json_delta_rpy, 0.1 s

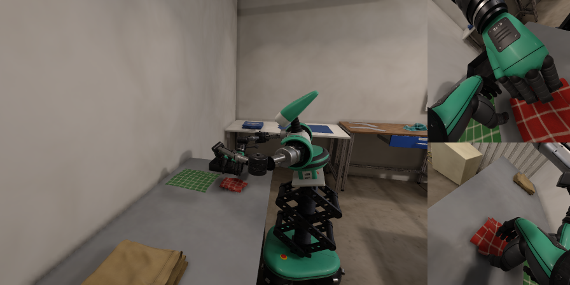R 404 179 81, -1 1 -100, 2 100 1, 44, tips 15 17 124, 21 77 125, 4 76 125, -13 77 122, -27 79 109. L 510 195 84, 0 1 -100, -10 99 1, 45, tips 15 -17 124, 21 -76 125, 4 -77 125, -13 -78 121, -27 -79 110. Base. Camera 41 1440 681, 38 -88 -29, -92 -40 -1

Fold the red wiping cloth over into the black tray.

{"left": {"position": {"x": -1.2, "y": -1.2, "z": -2.0}, "rotation": {"roll": 0.0, "pitch": 0.0, "yaw": -0.9}}}
